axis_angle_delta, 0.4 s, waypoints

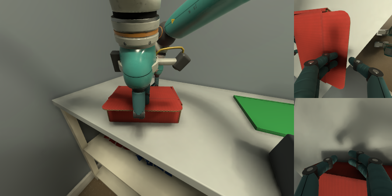R 653 11 885, 28 32 -91, -4 -94 -34, 27, tips 0 -22 146, 12 21 147, -12 21 146. L 408 13 930, 32 -1 -95, -95 2 -32, 26, tips 0 22 146, 12 -21 147, -12 -21 146. Base. Head 0 28. Camera 199 0 1064, 88 0 -47, 0 -100 0

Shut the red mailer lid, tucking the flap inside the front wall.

right position: 0.0 0.0 0.0; rotation: 0.24 -0.14 -0.96 0.1; gripper: 2.6; thumb: 0.0 -0.1 0.0; index: 0.0 0.0 0.0; middle: 0.0 0.0 0.0
left position: 0.0 0.1 -2.8; rotation: -0.01 -1.00 0.00 4.2; gripper: 2.7; thumb: 0.0 0.1 0.0; index: 0.0 0.0 0.0; middle: 0.0 -0.1 0.0
head: -0.1 0.0
